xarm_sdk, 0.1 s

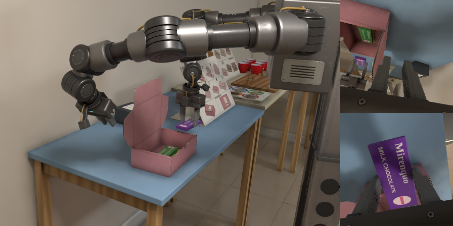R 410 -60 109, -1 0 -100, -93 38 0, 49. L 629 257 194, -17 -66 -73, 97 -22 -2, 20. Base. Camera 208 1336 629, 19 -93 -33, -98 -22 5
right.set_servo_cartesian([410.0, -60.3, 108.9, 179.7, -0.2, -112.2])
right.set_gripper_position(380)
left.set_servo_cartesian([629.2, 257.1, 194.5, -178.5, 43.0, 78.1])
left.set_gripper_position(155)
base.move(0.0, 0.0, 0.0)

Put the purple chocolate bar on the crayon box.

right.set_servo_cartesian([433.6, -3.7, 109.7, 180.2, -0.1, -108.2])
right.set_gripper_position(333)
left.set_servo_cartesian([629.1, 256.9, 194.4, -178.5, 43.1, 78.1])
